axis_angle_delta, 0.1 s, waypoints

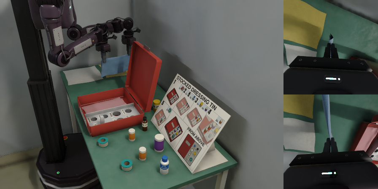R 293 72 189, 0 0 -100, 50 -87 0, 3. L 467 172 191, 0 0 -100, 49 -87 0, 2. Base. Camera 335 -1536 868, 11 85 -51, 99 -13 0

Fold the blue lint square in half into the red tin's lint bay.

right position: -0.3 0.2 0.1; rotation: 0.05 0.48 0.88 0.5; gripper: 0.6
left position: -0.4 0.3 0.1; rotation: 0.00 -0.23 0.97 0.7; gripper: 0.0
base: 0.0 0.0 0.1
